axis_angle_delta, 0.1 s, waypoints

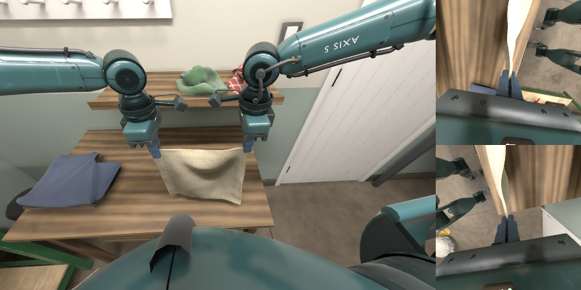R 387 -154 1090, 0 -1 -100, 99 -15 0, 2. L 422 86 1081, 0 0 -100, -99 15 0, 3. Base. Head -12 46. Camera 108 -16 1403, 68 -14 -72, -20 -98 0

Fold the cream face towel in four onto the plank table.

right position: -1.6 0.1 -1.2; rotation: 0.17 0.53 0.83 0.2; gripper: 0.0
left position: -1.6 0.3 -1.3; rotation: -0.28 -0.96 0.08 0.3; gripper: 0.0
base: 0.0 0.0 0.0
head: -0.7 0.2
